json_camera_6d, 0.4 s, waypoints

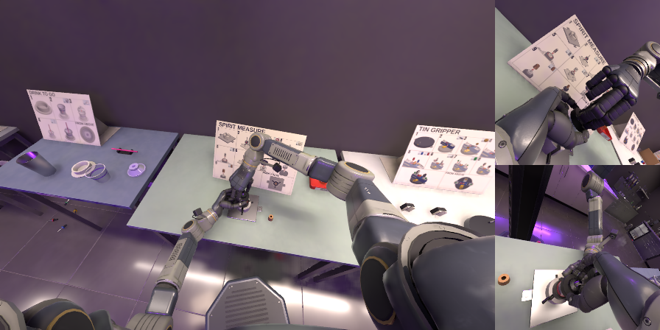R -17 122 697, 0 64 77, -67 57 -47, 35, tips 15 21 124, 23 72 125, 6 71 125, -10 40 66, -22 39 59. L -21 137 714, 99 -11 9, 14 76 -63, 28, tips 15 -17 124, 15 -75 125, 7 -45 62, -10 -43 56, -22 -42 50. Base. Head -9 50. Camera 730, 0 -64 -76
{"right": {"position": [-0.017, 0.122, 0.697], "rotation": [0.741, 0.515, -0.432, -0.672, 0.572, -0.471], "gripper": 0.035, "thumb": [0.015, 0.021, 0.124], "index": [0.023, 0.072, 0.125], "middle": [0.006, 0.071, 0.125], "ring": [-0.010, 0.040, 0.066], "little": [-0.022, 0.039, 0.059]}, "left": {"position": [-0.021, 0.137, 0.714], "rotation": [0.003, -0.641, -0.768, 0.142, 0.760, -0.634], "gripper": 0.028, "thumb": [0.015, -0.017, 0.124], "index": [0.015, -0.075, 0.125], "middle": [0.007, -0.045, 0.062], "ring": [-0.010, -0.043, 0.056], "little": [-0.022, -0.042, 0.050]}, "base": [0.000, 0.000, 0.000], "head": [-0.151, 0.868]}

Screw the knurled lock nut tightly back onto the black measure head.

{"right": {"position": [-0.018, 0.122, 0.696], "rotation": [0.987, -0.122, 0.108, 0.162, 0.758, -0.631], "gripper": 0.035, "thumb": [0.015, 0.021, 0.124], "index": [0.023, 0.072, 0.125], "middle": [0.006, 0.073, 0.126], "ring": [-0.010, 0.040, 0.065], "little": [-0.021, 0.038, 0.059]}, "left": {"position": [-0.021, 0.137, 0.714], "rotation": [0.003, -0.641, -0.767, 0.142, 0.760, -0.635], "gripper": 0.013, "thumb": [0.016, -0.034, 0.121], "index": [0.018, -0.056, 0.122], "middle": [0.007, -0.044, 0.063], "ring": [-0.010, -0.043, 0.056], "little": [-0.021, -0.042, 0.050]}, "base": [0.000, 0.000, 0.000], "head": [-0.153, 0.868]}
